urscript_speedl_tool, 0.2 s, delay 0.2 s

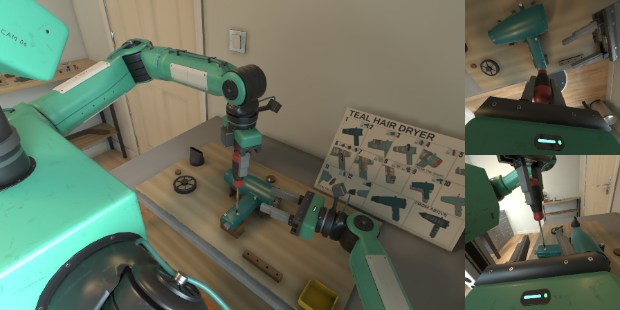R 103 475 472, -87 0 49, 49 1 87, 56. L 24 402 511, -1 100 -1, 39 0 -92, 29. Base. Camera 651, 1 58 81, 100 -2 0

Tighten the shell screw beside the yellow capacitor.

speedl(in_tool([0.000, 0.000, 0.000, 0.00, 0.00, 0.00]), a=5) # right
rq_move(125) # right
speedl(in_tool([-0.005, -0.007, 0.001, 0.02, 0.00, -2.16]), a=5) # left
rq_move(255) # left
set_base([0.000, 0.000, 0.00])
